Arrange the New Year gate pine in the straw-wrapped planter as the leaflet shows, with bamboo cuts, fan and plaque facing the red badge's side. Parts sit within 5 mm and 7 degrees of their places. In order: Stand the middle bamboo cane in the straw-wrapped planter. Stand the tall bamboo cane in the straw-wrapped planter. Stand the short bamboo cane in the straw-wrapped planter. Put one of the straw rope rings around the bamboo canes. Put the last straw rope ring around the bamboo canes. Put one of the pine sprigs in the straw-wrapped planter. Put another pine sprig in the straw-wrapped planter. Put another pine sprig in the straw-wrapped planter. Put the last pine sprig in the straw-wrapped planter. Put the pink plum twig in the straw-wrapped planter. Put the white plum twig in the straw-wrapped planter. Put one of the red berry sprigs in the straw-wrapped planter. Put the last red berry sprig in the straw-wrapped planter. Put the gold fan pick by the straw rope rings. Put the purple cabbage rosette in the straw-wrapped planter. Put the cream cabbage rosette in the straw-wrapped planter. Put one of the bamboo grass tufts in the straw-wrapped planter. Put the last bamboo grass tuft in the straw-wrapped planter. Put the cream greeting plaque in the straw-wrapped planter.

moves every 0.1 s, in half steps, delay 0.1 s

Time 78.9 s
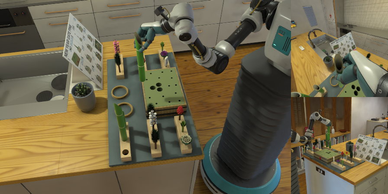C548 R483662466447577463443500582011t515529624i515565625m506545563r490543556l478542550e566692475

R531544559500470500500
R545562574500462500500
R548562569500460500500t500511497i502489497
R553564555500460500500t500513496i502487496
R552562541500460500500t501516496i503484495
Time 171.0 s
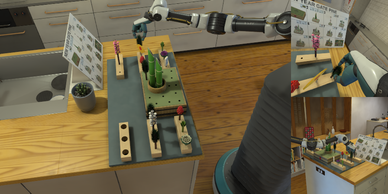C548 R476721568487597478414500551020t515522624i515571625m507544564r490541557l479540552e580684538

hold
hold
R506468495r500502499l500501500
R508442497
R508426497
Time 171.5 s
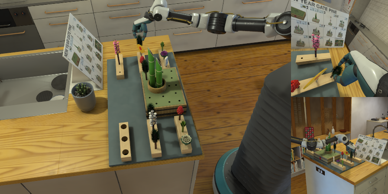C548 R476720568487597477414500551021t515522624i515571625m507545563r490542556l478541551e580684538

R509426496
R514416489
R520408480
R530400466
R538398450500502500500
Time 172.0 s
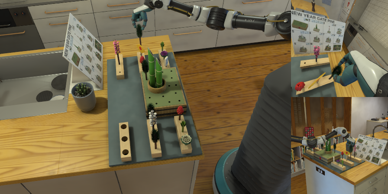C548 R478700567487597478414500551021t515522624i515571625m507545563r490543556l478542551e579678540

R543406434
R544418418500502500500
R540438403
R537464391499502498500e530460535
R532496385e517478517
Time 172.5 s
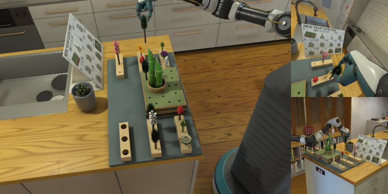C548 R486679550486597479415499553021t515522624i515571625m507545563r490543556l478542551e588670550

R525522385e494532489
R517546388497498500500e478576467
R511560397497496500500e475592456
R509568414499496498500e484582462
R509568434500496500500
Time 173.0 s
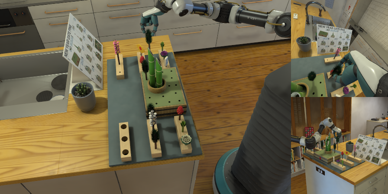C548 R492686523486597478415500553021t515522624i515571625m507545563r490543556l478542551e586678547

R506554461500496500500
R504538482
R504518495
hold
hold
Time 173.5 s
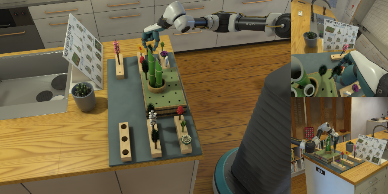C548 R493698513487597478414500551021t515522624i515571625m507545563r490543556l478542551e587687544

hold
R500496497
hold
R499504498
R497510500
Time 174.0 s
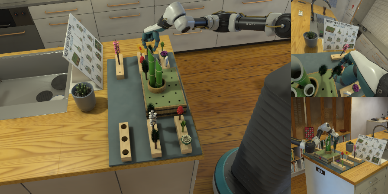C548 R492699513487597478414500551021t515522624i515571625m507545563r490543556l478542551e587687544

R496514498
R496512498
R499510498
R500506500
R502506499
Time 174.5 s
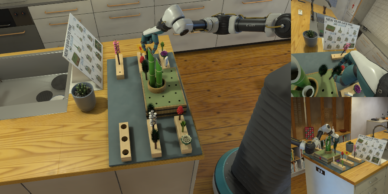C548 R491702514487597478414500551021t515522624i515571625m507545563r490543556l478542551e587690543

R502504499
R503502498
hold
hold
hold
hold
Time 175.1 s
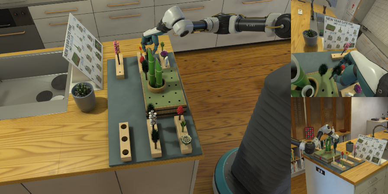C548 R491704514487597478414500551021t515522624i515571625m507545563r490543556l478542551e588690544

hold
R497498500
hold
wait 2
R506502495501500502500
R511512494502500503500t500514497
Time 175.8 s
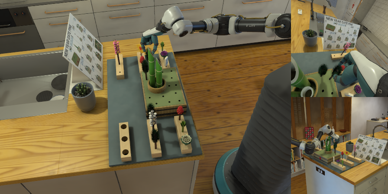C548 R491704514487597478414500551021t515522624i515571625m507545563r490543556l478542551e587691543

R509528496502500503500
R505538496
R503534498
R502524499t501511498i502489498
R500510497t500504499i500496499
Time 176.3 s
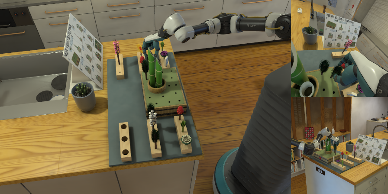C548 R492712513486597479414498551021t514522624i515571625m507545563r490543556l478542551e590691546

Rt500499500i500501500
Rt500497500i499503500
Rt500495500i500505500
Rt500494500i500506500m500499505r500498504l501498502
R502496499t501496500i501504500m500499506r500499503l501497503
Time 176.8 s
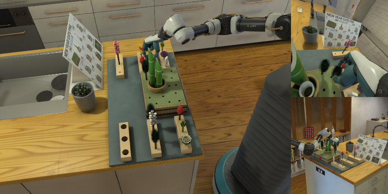C548 R492713513486597479414498551027t514518624i515575625m507545563r490543556l478542551e591692545

Rm500500506r500498507l501498504
Rm500500506r500500504
Rm500500506r500499503l500501504
Rr500500502
Rr500500502l500500503
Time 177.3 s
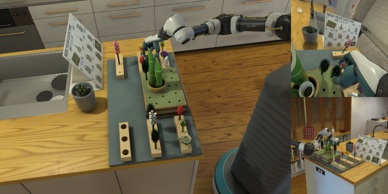C548 R492713513486597479414498551031t515515624i516578625m507544573r490541562l479540556e591691545

Rr500500502
Rr500500502
R503482498t500497500i500503500l500500501
R503456498r500499501
R501430494498500501500r500499501
R502416489497500502500
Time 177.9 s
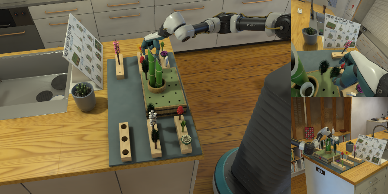C548 R492708513485597479414498551034t515513624i515580625m507544574r490541566l478539559e590690546

R504410475494502505500
R505406459489504508500
R506402444483508510500
R507406432481508511500
R507416422479510513500
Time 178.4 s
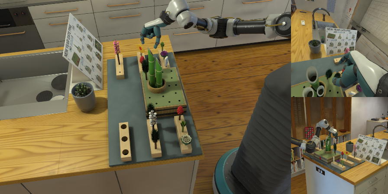C548 R493685505479593470416498554035t515513624i515581625m507544574r490540566l478540559e582691537

R509426414479514513500
R509442404479516515500
R510460396477518517500
R509484391477522519500
R509508391477524519500
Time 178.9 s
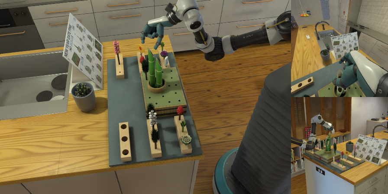C548 R494670481462582457424499565035t515513624i515581625m507544574r490540566l478540559e571699505

R509534394480524520500
R508556400481522519500
R506570411484520519500
R505578419486520518500
R504584428487518517500
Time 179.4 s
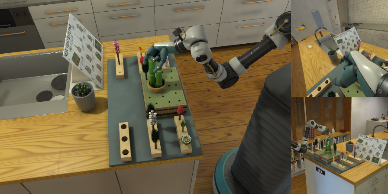C548 R494682456441567454438499578035t515513624i515581625m507544574r490540566l478540559e581714474

R502590432487516517500
R501596437487514517500
R501594444489512516500
R502586456492510513500
R502570469494506509500
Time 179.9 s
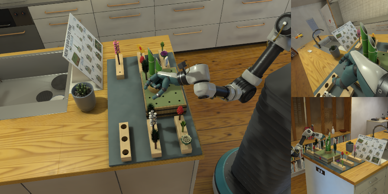C548 R493705440428554457449500586035t515513624i515581625m507544574r490540566l478540559e600726462

R503544483496504508500
R502518493498502504500
hold
hold
hold
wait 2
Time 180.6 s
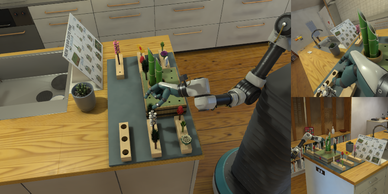C548 R493713437424550458451500587035t515513624i515581625m507544574r490540566l478540559e606729461

R504496502
hold
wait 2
R504508499
R504520499
R503528498
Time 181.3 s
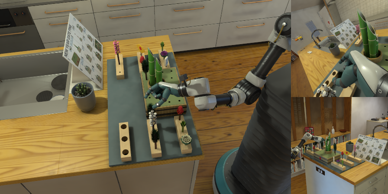C548 R493714438424550458451500587035t515513624i515581625m507544574r490540566l478540559e606730462

R502528499
R503526500
R503520500
R504510499
hold
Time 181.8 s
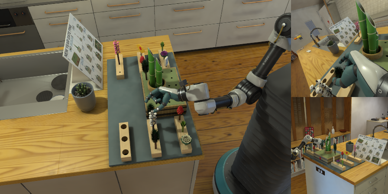C548 R493721438424550458451500587035t515513624i515581625m507544574r490540566l478540559e609732464

R503496498
Rt500507500i500494500
Rt500513500i500488500
hold
Rt500507500
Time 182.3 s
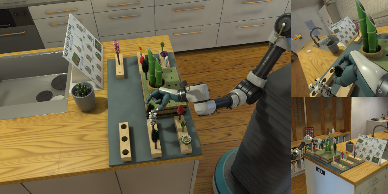C548 R493722437424550458451500587023t515520624i515573625m507544574r490540566l478540559e609732464

Rt500502499i500497499r500500499
Rt501507498i501492498m500500497r500500497l501500498
Rt501512497i501487497
Rm500500497r500500497l501500497
Rt501514497i501486497m500500497r500500497
Rm500500497r500500497l501500498
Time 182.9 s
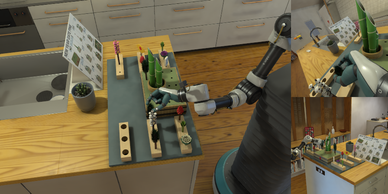C548 R493722437424550458451500587021t515522624i515571625m507544571r490540563l479540557e609732464

Rm500500497r500500497l500500498
Rm500500497r500500497l500500498
R503482500
R503458500m500500497r500501497l500501498
R503432500
